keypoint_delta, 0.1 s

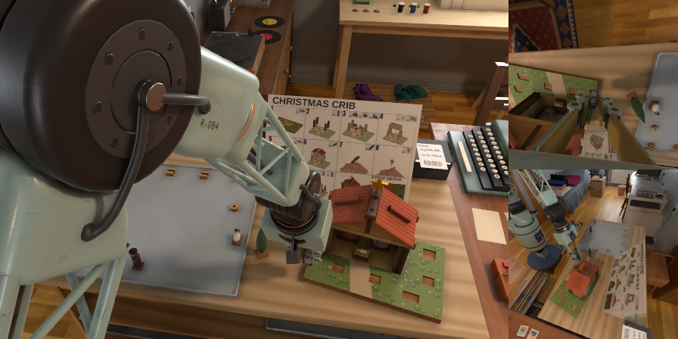R 110 792 581, 19 93 30, -93 8 35, 19. Base. Camera 888, -1 67 74, 100 2 0

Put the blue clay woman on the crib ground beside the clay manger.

R546510503486499508522497495 B500500500
